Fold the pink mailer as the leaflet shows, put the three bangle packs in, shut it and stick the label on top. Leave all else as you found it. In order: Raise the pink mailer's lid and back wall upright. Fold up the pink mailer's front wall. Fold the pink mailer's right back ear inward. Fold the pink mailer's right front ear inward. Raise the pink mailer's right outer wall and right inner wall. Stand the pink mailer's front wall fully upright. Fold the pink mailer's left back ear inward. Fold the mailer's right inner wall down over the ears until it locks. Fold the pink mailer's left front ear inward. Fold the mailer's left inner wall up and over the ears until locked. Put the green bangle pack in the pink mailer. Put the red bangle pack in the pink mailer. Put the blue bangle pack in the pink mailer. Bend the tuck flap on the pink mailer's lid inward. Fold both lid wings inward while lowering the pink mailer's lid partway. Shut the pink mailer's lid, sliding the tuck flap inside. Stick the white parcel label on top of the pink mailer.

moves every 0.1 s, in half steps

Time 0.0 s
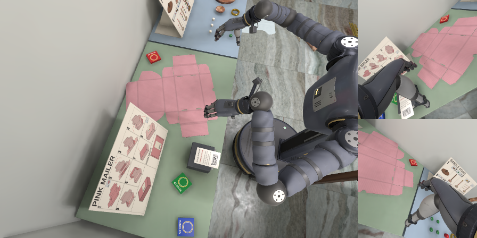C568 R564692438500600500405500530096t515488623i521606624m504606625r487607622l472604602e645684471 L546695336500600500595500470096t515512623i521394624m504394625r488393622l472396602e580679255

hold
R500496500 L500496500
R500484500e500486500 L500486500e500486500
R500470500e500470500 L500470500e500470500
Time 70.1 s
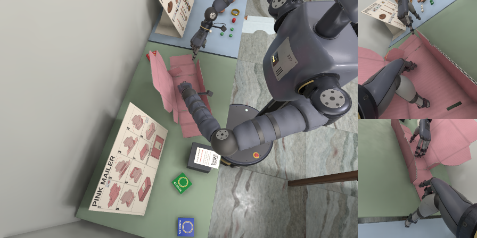C568 R532737459499600500440500420072t515487623i516605624m506544574r490540566l479539560e599642511 L513742385498600503511503401096t515512622i521394624m504393625r488393622l472396602e538660293

R581510486
R547516461
R508518449
R462508466
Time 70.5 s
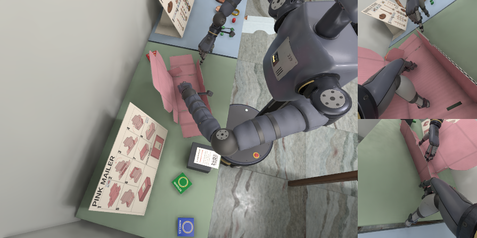C568 R543740451499600500440500420072t515487623i516605624m506544574r490540566l479539560e601639511 L513742385498600503511503401096t515512622i521394624m504393625r488393622l472396602e538660293

R434496486499500497500
R424490482497500493500
R427490465494500491500
R439492449489500487500e448544485
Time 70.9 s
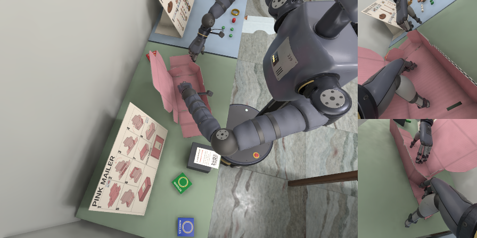C568 R528738445505600497440500420072t515487623i516604624m506544574r490540566l479539560e594649509 L513742385498600503511503401096t515512622i521394624m504393625r488393622l472396602e538660293

R458496437487500483500i499502499
R481498430488500486500i499503499
R506504429490500489500
R532506435495500492500i500503499
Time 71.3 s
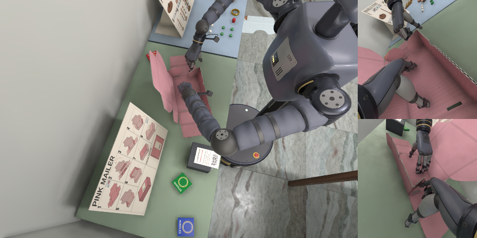C568 R527737430515598489440500420073t515487623i514606624m506544574r490540566l479539560e585657505 L513742385498600503511503401096t515512622i521394624m504393625r488393622l472396602e538660293

R544508450
R528506473
hold
R497504501i501500500
Ri501498500
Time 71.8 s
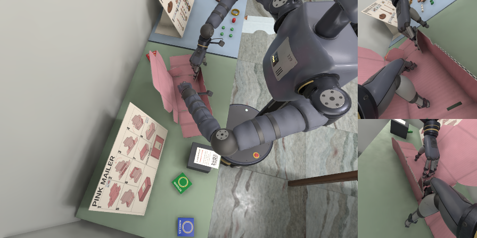C568 R533738425515598489440500420073t515487623i514607623m506544574r490540566l479539560e585658505 L513742385498600503511503401096t515512622i521394624m504393625r488393622l472396602e538660293

Ri501497501
Ri501496501
Ri501495502
Ri501494502
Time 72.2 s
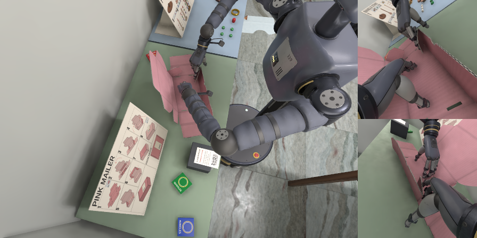C568 R533738425515598489440500420072t515487623i515604623m506544574r490540566l479539560e585658505 L513742385498600503511503401096t515512622i521394624m504393625r488393622l472396602e538660293

Ri501494502
Ri500494502 Lm500506501
Ri500495501
Ri500496501
